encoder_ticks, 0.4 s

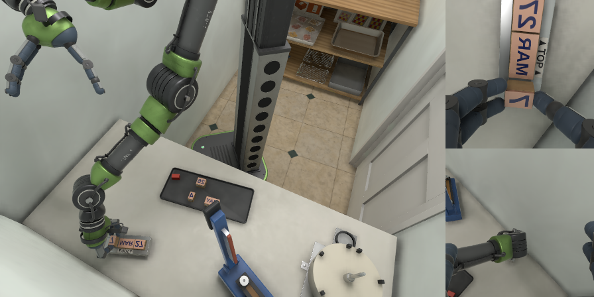R joints -45 49 72 54 -111 34, 472 392 542, 6 81 -58, 94 15 31, 126, tips 0 -75 146, 12 74 147, -12 74 147. L joints 34 26 44 -35 -44 -120, 528 572 74, 0 -2 -100, 28 96 -2, 26, tips 0 21 145, 12 -21 146, -12 -22 147. Torso joints 825. Base. Camera 231 835 896, -12 -54 -83, -98 21 1
1536,2611,2862,2665,789,2432,126,0,-75,146,12,74,147,-12,74,147,2434,2349,2554,1654,1543,677,26,0,21,145,12,-21,146,-12,-22,147,825,0,0,2048

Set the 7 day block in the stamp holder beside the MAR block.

1536,2611,2862,2666,788,2432,126,0,-75,146,12,74,147,-12,74,147,2434,2367,2503,1633,1570,706,11,0,16,143,12,-15,145,-12,-17,145,825,0,0,2048
